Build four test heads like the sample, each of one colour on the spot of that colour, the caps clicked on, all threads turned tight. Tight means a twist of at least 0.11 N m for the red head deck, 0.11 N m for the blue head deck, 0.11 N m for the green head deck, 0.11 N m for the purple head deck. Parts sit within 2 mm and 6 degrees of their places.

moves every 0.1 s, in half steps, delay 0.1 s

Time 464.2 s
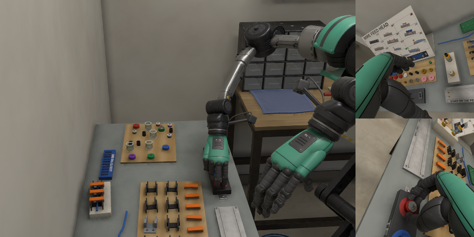C528 R531702526500600499493499400021t515528625i524564626m506563626r490543556l478542550e569620616 L549629412500600500589500546096t515512623i521394624m504394625r487393622l472396602e636634407

R500498500500468500500t500497500i500502500m500503500
R500500500500442500500t500496500i499506500m500505500r500498504l500499503e477504473
R500500500502412500500t500498500i499504500r500499503
R500498496502390500500r500498507l501498506
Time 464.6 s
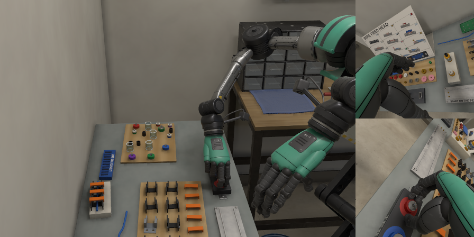C528 R531702526500600500522500402029t514524624i524568626m506568626r490542558l478541552e567621614 L550629413500600500589500546096t515512623i521394624m504394625r487393622l472396602e636634407

R502500496500382500500t501501500r500499505l501499503
R500500498500380500500r500500504
R500500500502380500500r500500502l500500502
R502498500502380500500r500500502
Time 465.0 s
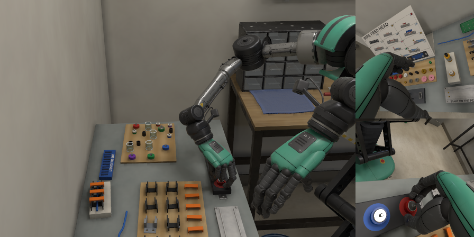C528 R531702526500600499585500448029t515525624i523569625m506569626r490541564l478539556e557625599 L549629412500600500589500546096t515512623i521394624m504394625r487393622l472396602e636633407

R502500500502380500500
R502500500502380502500r500500501l501500502
R500500500504380502500e480488427
R500498500504380502500
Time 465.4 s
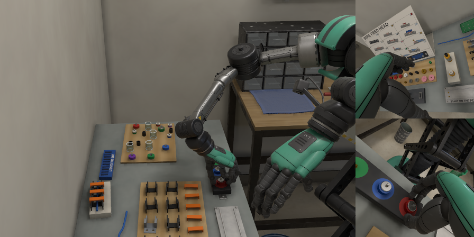C528 R532702525500600498596500527029t515525624i523569625m506569626r490541565l479539559e551627582 L549629412500600500589500546096t515512623i521394624m504394625r487393622l472396602e636633407

R500498500504380502500
R502500500502380502500
R502500500502380502500e491464482
R500500502502382502500
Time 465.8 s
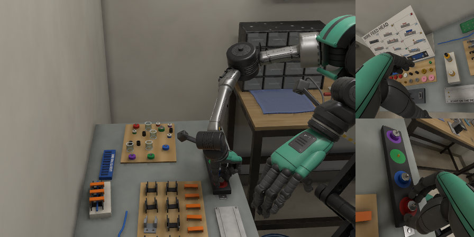C528 R532702525501600499545500589029t515525624i523569625m506569626r490541566l479539559e549623573 L549629412500600500589500546096t515512623i521394624m504394625r487393622l472396602e636633407

R500500502502382502500
R502500502500382500500e499464524
R502498502500382500500
R500498502500382502500e509474554
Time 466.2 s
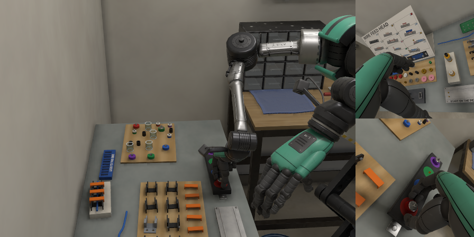C528 R532702526500600500465500594029t515525624i523569625m506569626r490541566l479539559e548616575 L549629412500600500589500546096t515512623i521394624m504394625r487393622l472396602e636634407

R500500500500382502500
R500498500500382502500
R502500502500382500500
R502500500500382500500e550510616
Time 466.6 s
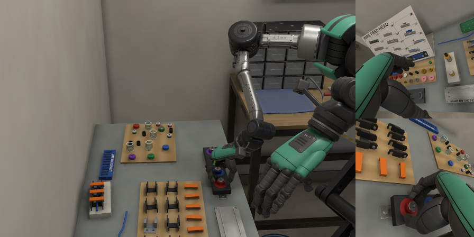C528 R532702526500600500408500538029t515525624i523569625m506569626r490541566l479539559e551610587 L549629412500600500589500546096t515512623i521394624m504394625r487393622l472396602e636633407

R500500500500382500500e566528625
R496500504500384502500e574528614
R496498504498388502500
R496498504498398500500e549500558
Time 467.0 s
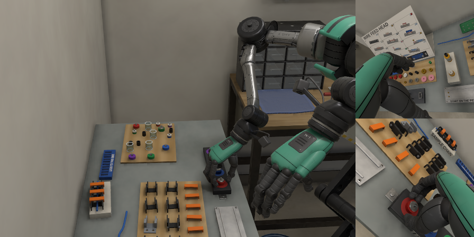C528 R532702526500600501409501459029t515525624i523569625m506569626r490541566l479539559e562613609 L549629413500600500589500546096t515512623i521394624m504394625r487393622l472396602e636634407

R496500502498416500500
R494502500498442500500
R494500500498470500500
hold
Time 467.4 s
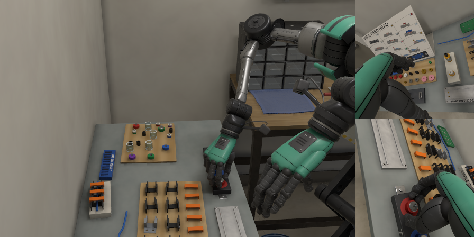C528 R532702526500600500441500419029t515525624i523569625m506569626r490541566l479539559e568612616 L549629412500600500589500546096t515512623i521394624m504394625r487393622l472396602e636634407

hold
hold
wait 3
R500500502
hold
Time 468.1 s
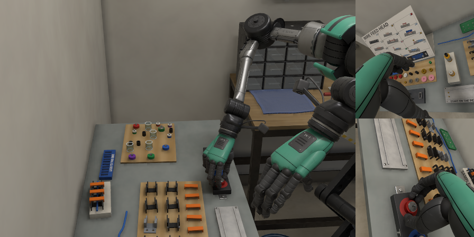C528 R532702526500600500443500418029t515525624i523569625m506569626r490541566l479539559e568612616 L549629412500600500589500546096t515512623i521394624m504394625r487393622l472396602e636634407

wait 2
R500500500500502500500t500504500i500496500m500495500
Rt500505500i500495500
R502500500500506500500i500495500m500494500
R500500500500510500500t500504500i500495500m500494500
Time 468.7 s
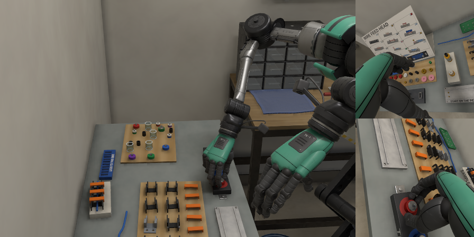C528 R532702526500600500442500419023t515528624i523566625m506565626r490541566l479539559e568612616 L549629412500600500589500546096t515512623i521394624m504394625r487393622l472396602e636634407

R502500500500524500500t500499500i500499500m500494500
R502500500500542500500t501506498i500497499m500497498
R502502500500574500500t501513496i499495498m500496497r500500497l500500498e489526487
R502500500500600500500t502518495i499492498m500493496
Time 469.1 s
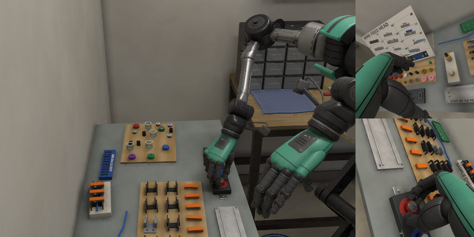C528 R532702526500600500430500429020t515528624i524564626m506562626r490541566l479539559e568613616 L549629412500600500589500546096t515512623i521394624m504394625r487393622l472396602e636634407

R502500500498616500500r500500497l501500497
R500500498500620500500i498491497m500491496r500500497e444528419
R500500498500622500500l501501498
R500500498502620500500t503516495m500492497r500500497l500500498
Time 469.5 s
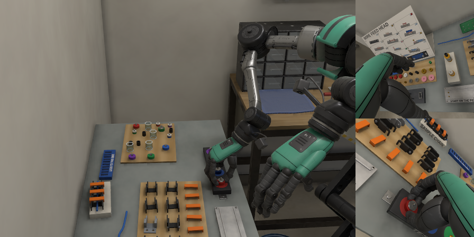C528 R532702526501600499400501494017t514531624i524563625m506562625r490541562l479539556e561619607 L550629413500600500589500546096t515512623i521394624m504394625r487393622l472396602e636633407

R500500498502620500500
R500500498502620500500t504516495i499492498r500501497l500500498
R500500498502620500500e478522417
R502500498500620498500r500501498l500501498e476492421
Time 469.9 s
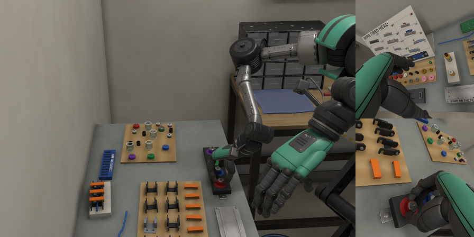C528 R532702526500600499428500569017t514530624i523563625m506562625r490541559l479540554e553627589 L550629412500600500589500546096t515512623i521394624m504394625r487393622l472396602e636633407

R500500498500620498500e476466427
R500500500500620498500t504516495r500501498e479458437
R500500500500620498500l500501499e488472457
R498500500500622498500
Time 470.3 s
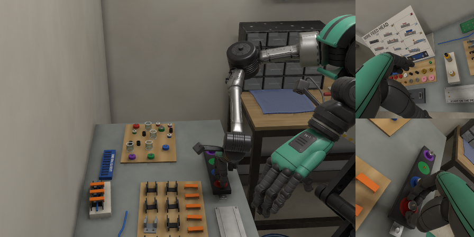C528 R532702526500600500501500600017t514530624i524563625m506562625r490542557l478541552e549622575 L549629412500600500589500546096t515512623i521394624m504394625r487393622l472396602e636633407

R498500500498622498500
R498500500498620498500
R498500500498620498500
R498500500498620500500
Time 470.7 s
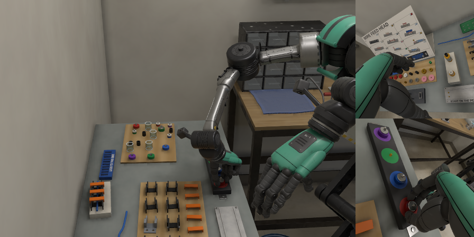C528 R532702525500600500574500567017t515530624i524563625m506562625r490542556l478541551e549624574 L549629412500600500589500546096t515512623i521394624m504394625r487393622l472396602e636633407

R498500502498620500500
R500500502498620500500
R500500502496622500500
R500500502496622500500
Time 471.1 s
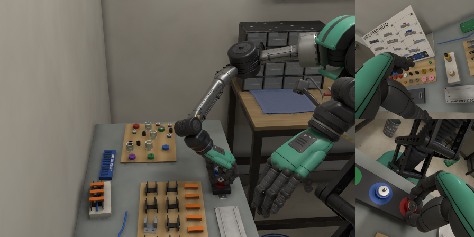C528 R532702526500600501600500491017t515530624i524563625m506562625r490542556l478541551e552626586 L549629412500600500589500546096t515512623i521394624m504394625r487393622l472396602e636633407

R500500502496622500500
R500500502498620500500
R500500502498620500500
R500500502498616500500
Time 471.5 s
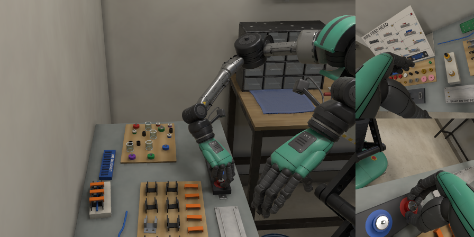C528 R532702526500600501561501421017t515530624i524562625m506562625r490542556l478541551e560624604 L549629412500600500589500546096t515512623i521394624m504394625r487393622l472396602e636633407

R500500502498598502500t505517495r499501500
R502500502498574502500
R502500502498542500500
R502500500498516500500
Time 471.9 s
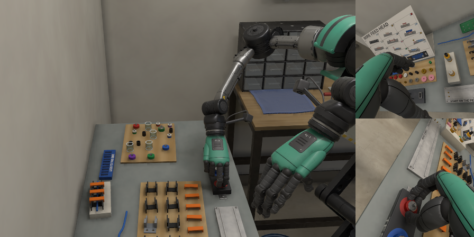C528 R531702526500600501498501400017t515530624i524563625m506562625r490543556l478541551e568620615 L550629412500600500589500546096t515512623i521394624m504394625r487393622l472396602e636633407

hold
hold
Rt503513497i499494498m500495498
R502498500500498500500t501504499i500498499m500498499
R502498500500494500500t500499500i500501500m500501500
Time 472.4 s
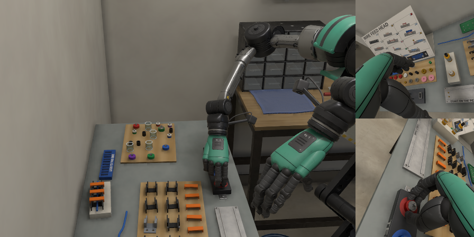C528 R531702526500600500491500400017t516530624i524563625m506562625r490543556l478541551e569620616 L549629412500600500589500546096t515512623i521394624m504394625r487393622l472396602e636633407

R502496500498488500500t500498500i500501500m500501500
R502496500498476500500t500498500i500501500m500502500
R502498500500460500500t500498500i500502500m500502500
R500500500500430500500t500497500i500504500m500504500e470510463
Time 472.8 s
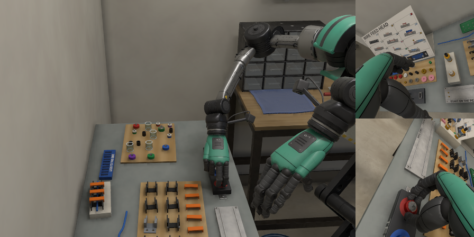C528 R532702526500600500500500400022t515528624i524565625m506564626r490543556l478541551e569620616 L549629412500600500589500546096t515512623i521394624m504394625r487393622l472396602e636633407

R498500500500404500500
R498498498498388500500
R500500498500384500500m500501500r500498503l500499501
R500498498500384500500r501497504l501498505
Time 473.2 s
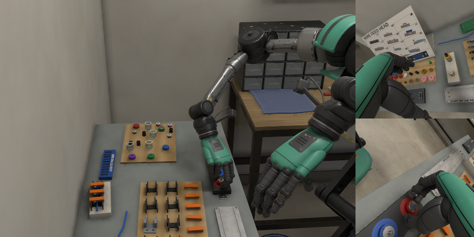C528 R532702526501600499555499417028t515525624i524569626m506568626r490543556l478541551e561623606 L549629413500600500589500546096t515512623i521394624m504394625r487393622l472396602e636633407

R498498498500384500500i499500500r500498506l501499504
R498498500502386500500
R500500500502386500500r500500502l500500502e469498409
R500500500504384500500r500500502
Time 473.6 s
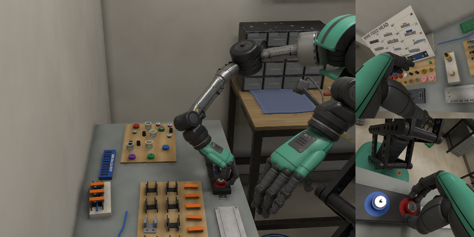C528 R532702526502600498598498481029t515525624i524569626m506569626r490540562l479540555e553627588 L549629412500600500589500546096t515512623i521394624m504394625r487393622l472396602e636633407

R498500500502384502500r500500502l500500502
R500500500502384502500r500500502
R500500500502384502500r500500502l500500502e490482458
R500500500504384502500r500500502e488464465
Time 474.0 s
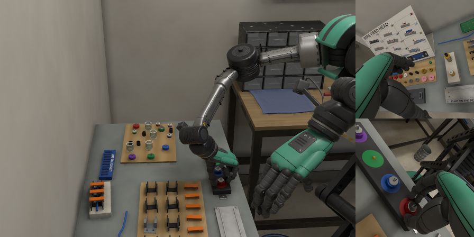C528 R532702526503600500582498557029t515525624i523569625m506569626r490540564l478540558e550625575 L549629412500600500589500546096t515512623i521394624m504394625r487393622l472396602e636633407

R498500500502386502500l501500501
R500498500502386502500l501499501
R502498500502390502500
R502500500502408502500
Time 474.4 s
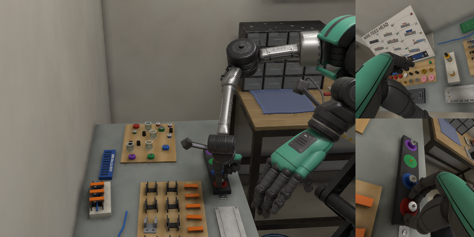C528 R532702526501600502517497599029t515525624i523569625m506569626r490540566l479539559e548619571 L549629412500600500589500546096t515512623i521394624m504394625r487393622l472396602e636633407

R500504500502432500500
R500504500502462500500
hold
Rt498499500
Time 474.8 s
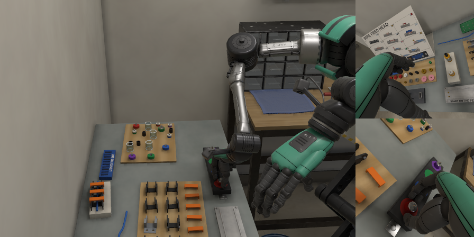C528 R532702526499600503467496594028t516525624i523569625m506569626r490540566l479539560e548616573 L550629413500600500589500546096t515512623i521394624m504394625r487393622l472396602e636633407

hold
R502502502
Rt498504500i500495500m500494500
Rt499504500
Rt499504500i500494500m500494500
Rt500504500i500494500m500499499
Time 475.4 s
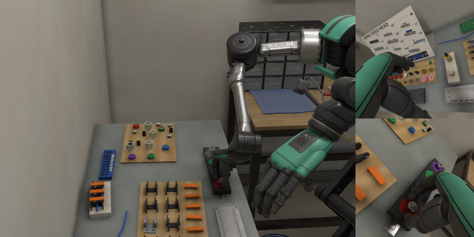C528 R532702526499600503466496594022t515528624i523565626m506564626r490540566l479539560e548616573 L550629412500600500589500546096t515512623i521394624m504394625r487393622l472396602e636633407

Rt500504500i500499500
Rt500506498i500496498m500495498
Rt501518494i498490496m499489496r500500497l500501498
Rt503529488i497484494m499484493l501500497
R500502500500514500500t504532487i497483494m499484493r500500497l501500497
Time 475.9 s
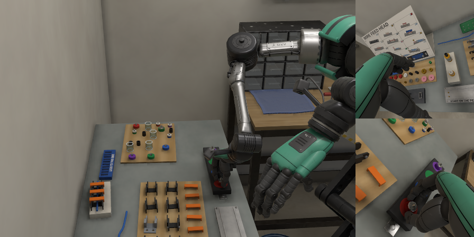C528 R532702526499600504466496594018t515530624i524563625m506562625r490540565l479539559e548616574 L549629412500600500589500546096t515512623i521394624m504394625r487393622l472396602e636633407

R500500502500536500500r500500497l501500497
R498500502500564500500r500500497
R498502502500594500500r500500497l500500498e501520482
R500502502500612500500r500500497l500500498
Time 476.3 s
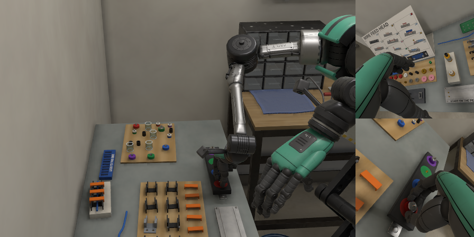C528 R532702526500600504488496599016t515530624i524561625m505561625r490540561l479539555e548618572 L550629412500600500589500546096t515512623i521394624m504394625r487393622l472396602e636633407

R500502502500618500500
R500502502498620498500r500501498l500501498
R500502502498620498500
R500502502498604500500
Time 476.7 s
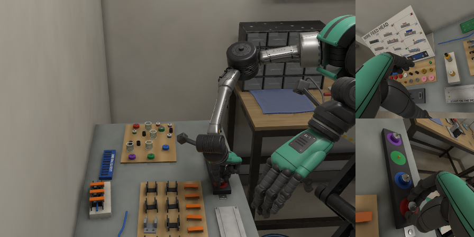C528 R532702526502600503561497579016t515530624i524562625m505561625r490540558l479540553e549622571 L549629412500600500589500546096t515512623i521394624m504394625r487393622l472396602e636633407

R500502502500574500500t504531486r500501498l500501499
R500500502500552500500
R500500502500542498500
R500500502500540500500r499502499l500501499
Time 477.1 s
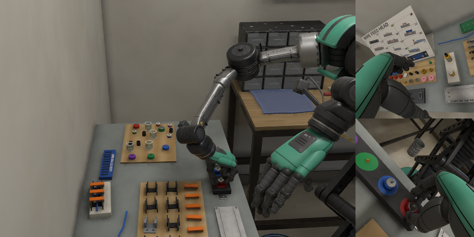C528 R532702526503600501594497534016t515530624i524561625m505561625r490541557l478541552e550625577 L549629412500600500589500546096t515512623i521394624m504394625r487393622l472396602e636633407

R502500502498538500500
R502500502498540500500
R502500502500540500500e505494526
R500500502500540500500
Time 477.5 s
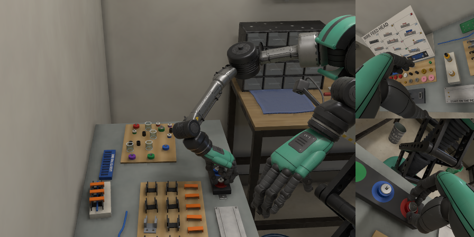C528 R532702526503600500600497507016t512530623i524561625m505561625r490543556l478542551e551625582 L549629412500600500589500546096t515512623i521394624m504394625r487393622l472396602e636633407

R500500502500538500500t509532487
R502500502498538500500
R502500500498540500500
R502500500500540500500t512532486
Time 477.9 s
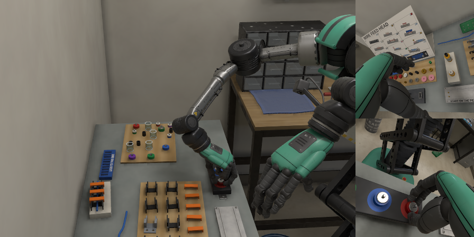C528 R532702526503600500598497481015t510530623i524560625m505561625r490543556l478542551e552625587 L549629412500600500589500546096t515512623i521394624m504394625r487393622l472396602e636633407

R502500500500540500500
R502500500500540500500
R500500500498540500500
R500500500498530500500t514532486
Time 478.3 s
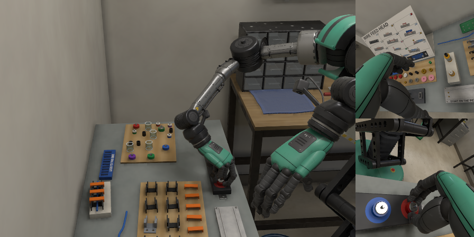C528 R532702526503600499589497455015t510530623i524559625m506562625r490543556l478542551e555624594 L549629413500600500589500546096t515512623i521394624m504394625r487393622l472396602e636633407

R500500500500518500500
hold
hold
R500500498500500500500t511524492i498489496m500487495
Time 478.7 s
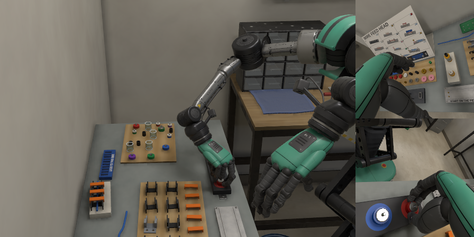C528 R532702526503600498582496443015t510531623i524559625m506562625r490543556l478542551e556624597 L549629413500600500589500546096t515512623i521394624m504394625r487393622l472396602e636633407

R500500500500498500500t504509498i499496499m500495499
Rt500499500i500501500m500501500
R500500500t500499500i500502500
R500496498t500499500i500502500m500501500
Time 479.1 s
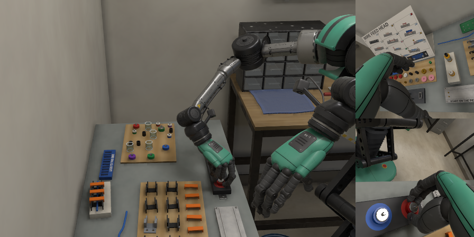C528 R532702526503600498583496444018t510529624i524560625m506564626r490543556l478542551e556624597 L550629412500600500589500546096t515512623i521394624m504394625r487393622l472396602e636633407

R500490500t501498500i500502500m500502500
R500476500t501496500i499506500m500505500r500499501l500499501
R498460504t503496500i499506500m500504499r500499502
R487452525500484502500t504498500r500498506l501498505
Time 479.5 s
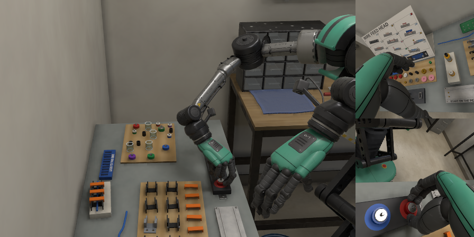C528 R532700526503600498583496444024t510526624i524564625m506566626r490543556l478542551e556623597 L549629412500600500589500546096t515512623i521394624m504394625r487393622l472396602e636633407

R473454551500466502500t503500501r500499504l501499503
R456466580500450502500l501499505
R445480597500440502500t501501500r500498503l501499504
R441492605500436502500r500498504l501499504
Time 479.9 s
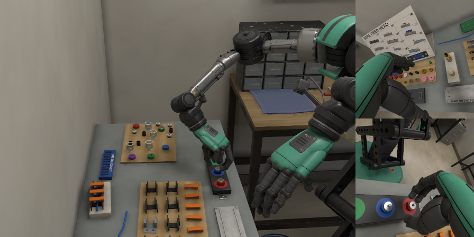C528 R527692535502600498592497461029t514524624i523568625m506569625r490541561l478540555e556620599 L550629412500600500589500546096t515512623i521394624m504394625r487393622l472396602e636633407

R441496607500434500500t501500500l500500502
R441498609502434502500r500500502l500500501
R441498607502434502500r500501501e489488483
R439500607502436502500r500501501
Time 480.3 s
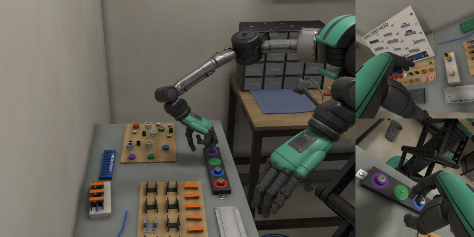C528 R515690556502600498600498504029t515525624i523568625m506569625r490539565l479539559e555619596 L549629412500600500589500546096t515512623i521394624m504394625r487393622l472396602e636633407

R439500609502436502500r500501501
R441500609502434502500
R441500607502434504500
R439502607502434504500
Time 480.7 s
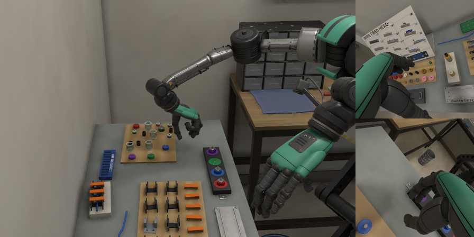C528 R504690578502600498589499546029t515524624i523568625m506569625r490540566l479539559e554617594 L549629412500600500589500546096t515512623i521394624m504394625r487393622l472396602e636633407

R439504609502434504500
R439506609504434502500
R441510607504436502500
R449516591502444502500
